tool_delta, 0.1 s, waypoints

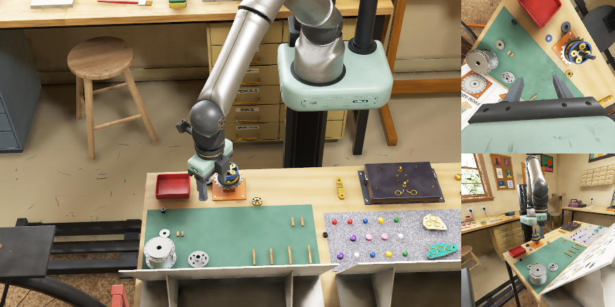R -75 1130 1007, 0 100 1, 61 -1 79, 61. Base. Camera 1266, -2 71 70, 100 3 0

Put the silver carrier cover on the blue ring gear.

R491474514501499502500
